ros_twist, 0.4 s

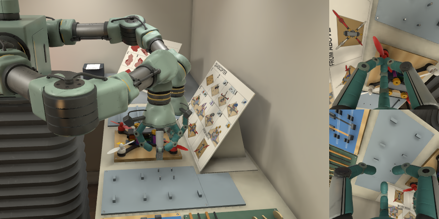R 453 -298 127, 0 0 -100, 6 100 0, 40, tips 0 -28 133, 24 14 133, -24 14 133. L 528 -84 71, 0 0 -100, -66 -75 0, 0, tips 0 8 147, 7 -4 148, -6 -4 148. Base. Camera 364 -1097 572, 12 92 -37, 99 -12 2

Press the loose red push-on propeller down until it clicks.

right_twist: {linear: {x: 0.000, y: 0.000, z: 0.000}, angular: {x: 0.00, y: 0.00, z: 0.00}}
right_gripper: {position: 0.040}
right_thumb: {thumb_x: 0.000, thumb_y: 0.000, thumb_z: 0.000}
right_index: {index_x: 0.000, index_y: 0.000, index_z: 0.000}
right_middle: {middle_x: 0.000, middle_y: 0.000, middle_z: 0.000}
left_twist: {linear: {x: 0.000, y: 0.001, z: -0.034}, angular: {x: 0.00, y: 0.00, z: 0.00}}
left_gripper: {position: 0.000}
left_thumb: {thumb_x: 0.000, thumb_y: -0.007, thumb_z: -0.005}
left_index: {index_x: -0.009, index_y: 0.006, index_z: -0.004}
left_middle: {middle_x: 0.008, middle_y: 0.003, middle_z: -0.006}
cmd_vel: {linear: {x: 0.000, y: 0.000}, angular: {z: 0.000}}
